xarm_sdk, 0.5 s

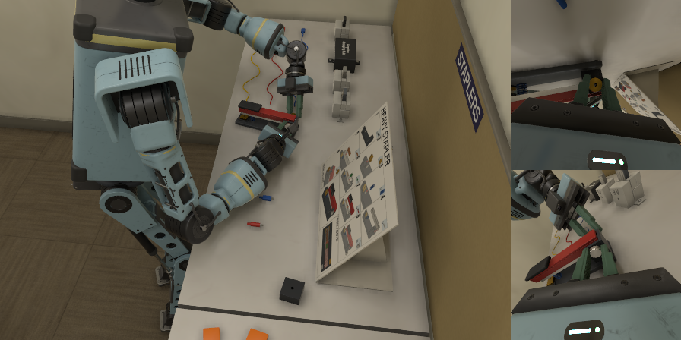R 437 29 48, 52 81 -25, 73 -58 -35, 20. L 477 89 47, -21 -76 -62, 77 -51 37, 22. Base. Camera 80 -1118 1087, 15 68 -72, 98 -21 0
right.set_servo_cartesian([436.8, 29.1, 48.2, -125.9, -64.3, 0.3])
right.set_gripper_position(156)
left.set_servo_cartesian([477.0, 89.1, 46.6, 148.7, 44.0, 33.6])
left.set_gripper_position(171)
base.move(0.0, 0.0, 0.0)

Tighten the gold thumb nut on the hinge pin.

right.set_servo_cartesian([435.3, 29.4, 47.6, -120.2, -59.0, -6.7])
right.set_gripper_position(287)
left.set_servo_cartesian([476.6, 90.2, 46.5, 143.0, 41.6, 29.6])
left.set_gripper_position(264)
base.move(-0.1, -0.1, 0.0)
